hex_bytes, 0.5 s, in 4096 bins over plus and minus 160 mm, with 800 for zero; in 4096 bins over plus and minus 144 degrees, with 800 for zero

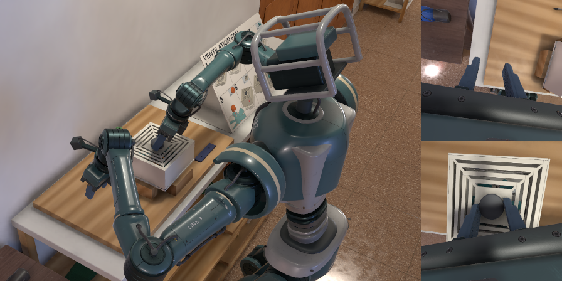R -95 1057 1273, -42 90 10, 22 -1 98, 40. L -233 996 1001, -31 93 21, 53 -1 85, 40. Base. Camera 1220, 4 63 77, 100 -6 0

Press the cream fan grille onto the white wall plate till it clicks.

7D97FF861800800800B0A800800800800800800A2A800800800
